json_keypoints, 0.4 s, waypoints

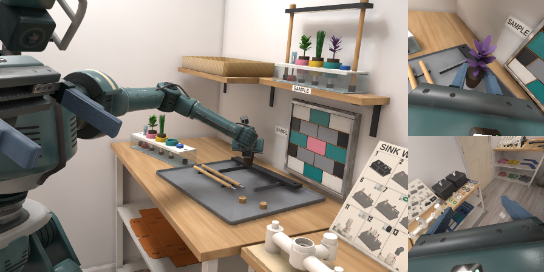R 480 -304 424, 91 7 -40, 8 -100 0, 110. L 312 794 126, -22 88 -43, 97 24 0, 38. Base. Camera 739 -576 517, -40 89 -24, 90 42 5
{"right": {"points": [370.4, -312.6, 472.1, 474.6, -238.9, 423.6, 485.1, -368.5, 423.7]}, "left": {"points": [338.1, 688.8, 177.4, 339.9, 801.0, 126.0, 283.9, 787.0, 125.8]}, "base": [0.0, 0.0, 0.000]}

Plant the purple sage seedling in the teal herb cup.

{"right": {"points": [370.4, -312.6, 472.2, 474.6, -239.0, 423.6, 485.1, -368.6, 423.7]}, "left": {"points": [250.3, 747.5, 185.6, 229.9, 857.8, 134.8, 179.9, 834.7, 134.5]}, "base": [0.0, 0.2, 0.000]}
